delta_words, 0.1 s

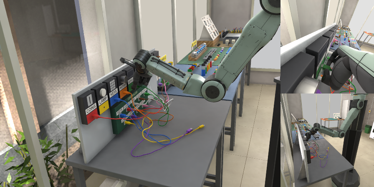R -61 490 1336, -36 91 20, 42 -3 91, 4, tips 24 39 129, 25 69 131, 8 55 75, -13 52 67. Base. Camera 1550, -3 36 93, 100 8 0

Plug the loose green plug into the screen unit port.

R left 3 down 1 away 2 cw 1 tipleft 1 close 4t502516493i502485491m500499502r500500500 B500500500
